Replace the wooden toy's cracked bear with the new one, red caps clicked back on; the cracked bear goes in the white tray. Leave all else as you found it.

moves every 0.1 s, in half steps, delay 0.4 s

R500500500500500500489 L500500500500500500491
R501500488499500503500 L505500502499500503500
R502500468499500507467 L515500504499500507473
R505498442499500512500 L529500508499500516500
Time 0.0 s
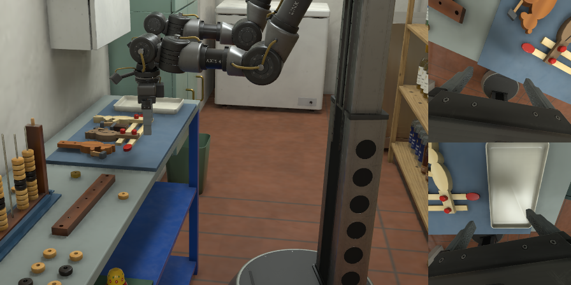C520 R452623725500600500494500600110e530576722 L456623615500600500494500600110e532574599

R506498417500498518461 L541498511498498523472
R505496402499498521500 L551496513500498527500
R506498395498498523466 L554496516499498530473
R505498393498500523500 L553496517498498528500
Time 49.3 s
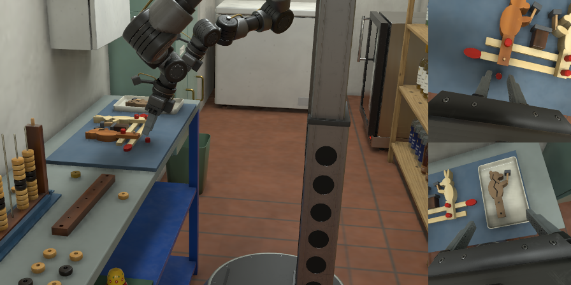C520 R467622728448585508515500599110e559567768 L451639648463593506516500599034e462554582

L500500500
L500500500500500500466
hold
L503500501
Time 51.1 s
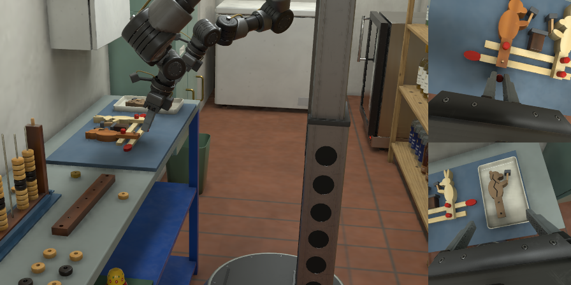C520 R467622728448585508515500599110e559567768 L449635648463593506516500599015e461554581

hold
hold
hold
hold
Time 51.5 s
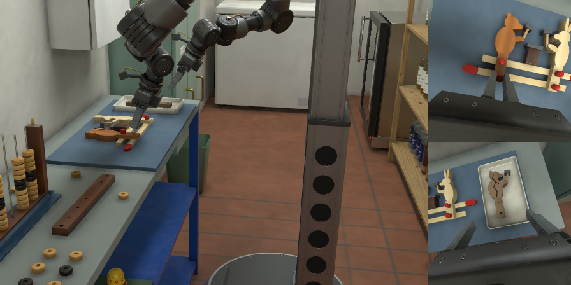C520 R467622728448585508515500599110e559567768 L441635650463593506516500599015e459551583

L500506500
L502512499
L502514499
L502514499
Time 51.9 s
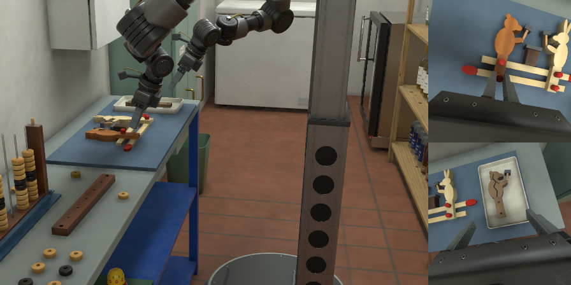C520 R467622728448585508515500599110e559567768 L441635650463593507516499599015e458550583

L500514500
L500514500
L500512500
L500512500
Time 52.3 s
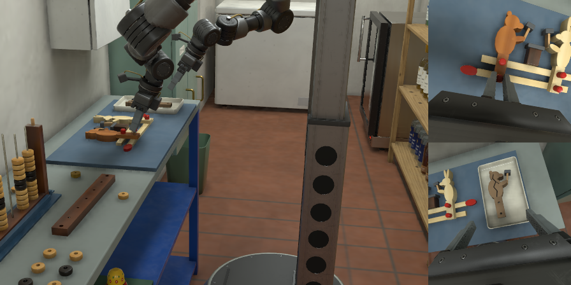C520 R467622728448585508515500599110e559567768 L441637650463593507516499599015e459551583

hold
L500508500499500498500
L500500500
L500494500
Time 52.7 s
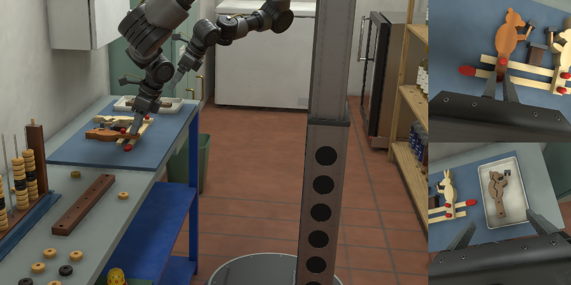C520 R467622728447585508515500599110e559567768 L441639650462592507516499599015e459551583

hold
L500494500
L502496499
hold
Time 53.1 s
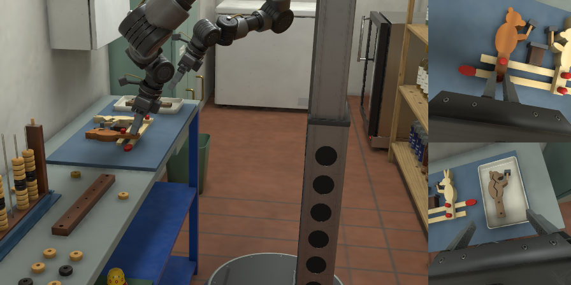C520 R467622728448585508515500599110e559567768 L441639650463593506516500599015e459552583

hold
hold
L500502500
L500504500
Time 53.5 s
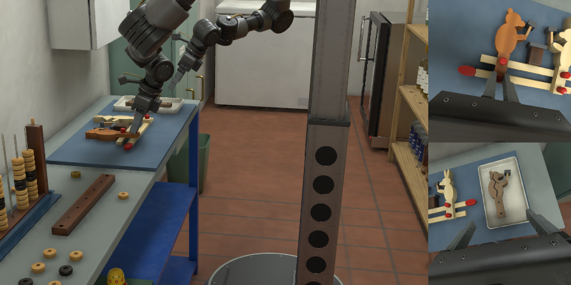C520 R467622728447585508515500599110e559567768 L441638650463593506516500599015e459552583

hold
L500500500500500500519
hold
hold
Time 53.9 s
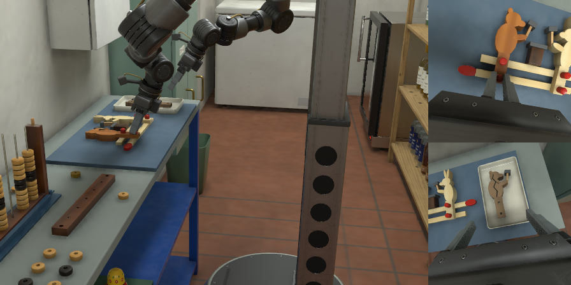C520 R467622728448585508515500599110e559567768 L441639650463593506516500599015e459552583

hold
L502498499
L502482499e493494499
L503466496500500500525e493492495
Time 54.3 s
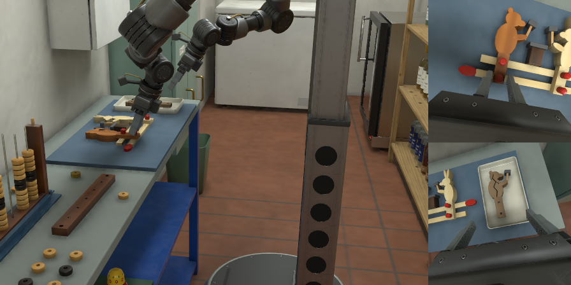C520 R467622728448585508515500599110e559567768 L441639650463593506516500599034e459552583

L509452482e497494479
L523446464500500500540e502498468
L530450448500500500540e506500457
L534458441500500500540e509500455
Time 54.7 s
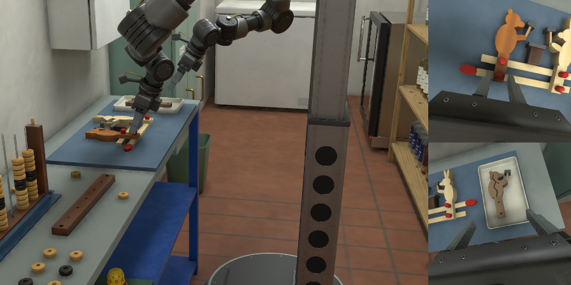C520 R467622728448585508515500599110e559567768 L441636650463593506516500599034e459551583

L527470451500500500540
L519480466498498501529
L509492482
hold
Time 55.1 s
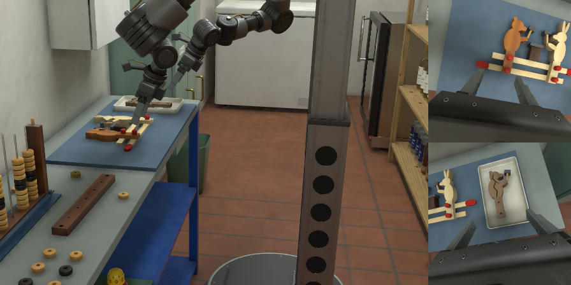C520 R467622728447585508515500599110e559567768 L446626642463593507516499599074e459550577

hold
hold
hold
hold
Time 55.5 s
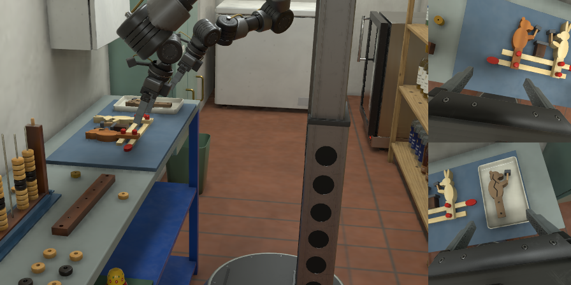C520 R467622728448585508515500599110e559567768 L449622636462592506516500599110e460550571

hold
hold
hold
hold
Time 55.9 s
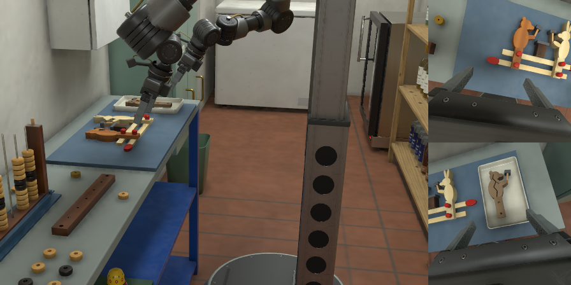C520 R467622728448585508515500599110e559567768 L449622635462592506516500599110e460550572

hold
hold
hold
hold
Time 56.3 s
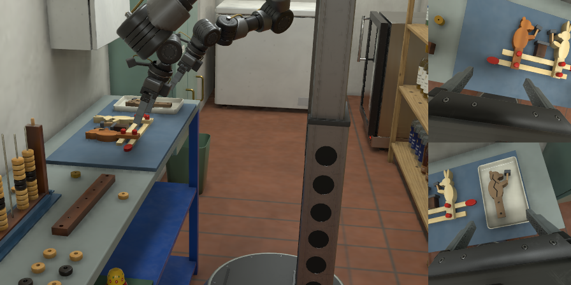C520 R467622728448585508515500599110e559567768 L449622636462592506516500599110e460550572

hold
hold
hold
hold
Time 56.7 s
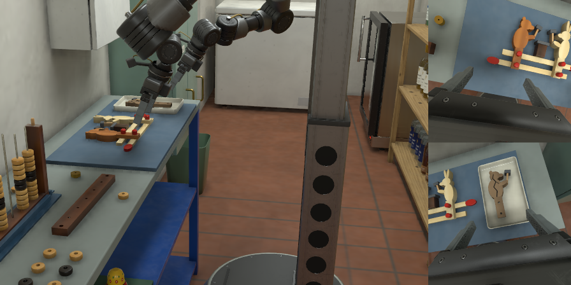C520 R467622728448585508515500599110e559567768 L449622636462592506516500599110e460550572

done
